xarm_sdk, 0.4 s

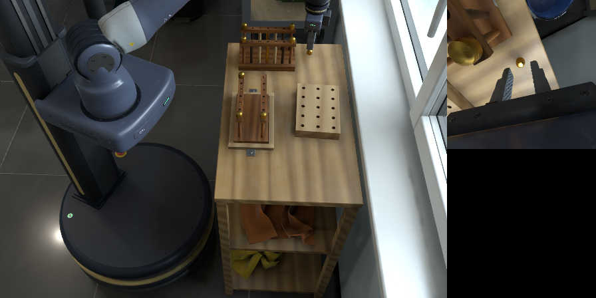R 441 520 48, 0 0 -100, -23 97 0, 32. Base. Camera 749 -577 992, -31 51 -80, 88 47 -4
arm.set_servo_cartesian([440.6, 519.8, 48.4, -179.8, 0.0, -166.4])
arm.set_gripper_position(247)
base.move(0.0, 0.0, 0.0)

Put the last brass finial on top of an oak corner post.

arm.set_servo_cartesian([440.6, 519.9, 42.4, -179.8, -0.1, -171.9])
base.move(-0.1, 0.1, 0.0)
